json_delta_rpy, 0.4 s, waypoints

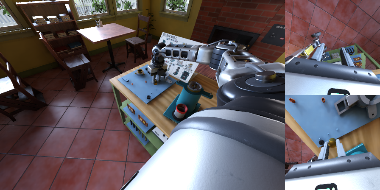R 440 -479 899, 0 0 -100, -27 -96 0, 24. L 360 240 1003, 0 0 -100, 87 -50 -1, 52. Base. Head -42 47. Camera 99 -53 1341, 51 -46 -73, -67 -74 0

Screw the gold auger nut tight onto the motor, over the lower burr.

{"right": {"position": {"x": -46.2, "y": -61.2, "z": 114.7}, "rotation": {"roll": 0.0, "pitch": 0.0, "yaw": 0.5}, "grip": 0.12}, "left": {"position": {"x": -0.1, "y": 0.0, "z": 0.1}}, "base": {"forward": -1.1, "left": 0.0, "turn_left": 0.0}}
